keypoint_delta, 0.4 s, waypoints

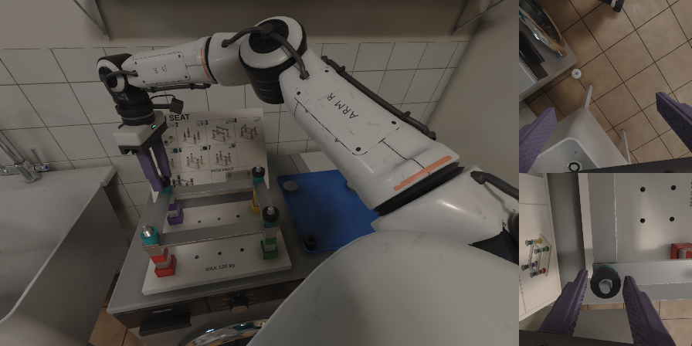R -259 339 417, -1 100 0, -2 0 -100, 45. L -404 234 -28, 0 100 0, -27 0 -96, 128. Base. Head -46 37. Camera 520, 0 60 80, 100 0 0

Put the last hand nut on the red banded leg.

R508468498497499500501499500 L500500500 B500500500
